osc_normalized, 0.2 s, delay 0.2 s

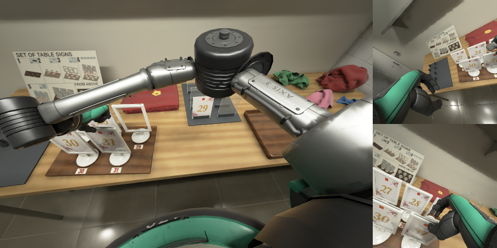R 430 171 235, 22 11 -97, 92 -36 17, 21, tips 15 29 124, 24 65 125, 6 65 125, -10 41 61, -21 40 55. L 243 472 452, -2 0 -100, -98 -21 2, 22, tips 15 -28 124, 24 -65 125, 6 -65 125, -10 -40 66, -21 -39 60. Base. Head -17 48. Camera 89 -22 559, 62 -19 -76, -29 -96 1

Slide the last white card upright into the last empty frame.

[0.042, -0.153, 0.082, -0.013, 0.003, 0.014, 0.53, 0.000, 0.000, 0.000, 0.000, 0.000, 0.000, 0.000, 0.000, 0.000, 0.000, -0.001, 0.006, -0.003, -0.004, 0.011, 0.000, 0.000, 0.000, 0.000, 0.000, 0.000, 0.54, 0.000, 0.000, 0.000, 0.000, 0.000, 0.000, 0.000, 0.000, 0.000, 0.000, 0.000, 0.000, 0.000, 0.000, 0.000, 0.000, 0.000, 0.000, 0.000, 0.000]
